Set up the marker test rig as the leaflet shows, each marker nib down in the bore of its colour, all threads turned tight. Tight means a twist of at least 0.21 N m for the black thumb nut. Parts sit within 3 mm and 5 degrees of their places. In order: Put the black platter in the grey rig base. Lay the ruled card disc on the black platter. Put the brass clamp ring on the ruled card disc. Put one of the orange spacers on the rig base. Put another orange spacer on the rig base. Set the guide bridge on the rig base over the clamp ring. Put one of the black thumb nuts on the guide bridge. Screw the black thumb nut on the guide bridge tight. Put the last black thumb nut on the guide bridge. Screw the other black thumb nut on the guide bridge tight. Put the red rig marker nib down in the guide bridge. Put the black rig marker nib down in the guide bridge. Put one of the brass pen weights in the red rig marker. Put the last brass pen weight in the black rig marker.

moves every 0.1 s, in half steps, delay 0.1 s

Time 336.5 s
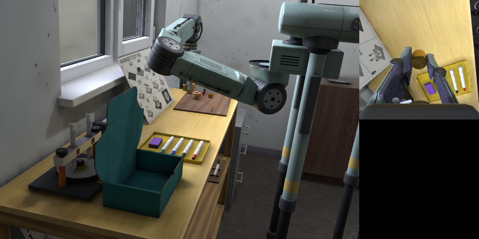C519 R511583613500600501581500441025e492543529

R443472404e538486400
R440478401e544488400
R440484399e550488405
R438492399e553492410
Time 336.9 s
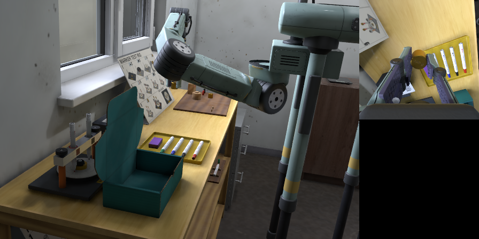C519 R499578593500600501581500441025e500542509

R438494399e554496418
R440494399e560492425
R440494401e556496434
R443494402e549504445
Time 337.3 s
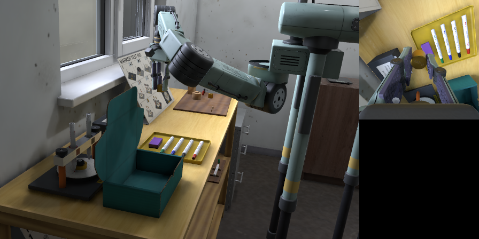C519 R487576572501600501581500441025e511541491

R440496401e553492452
R440496401e550492457
R440494401e538504464
R440496401e537498471
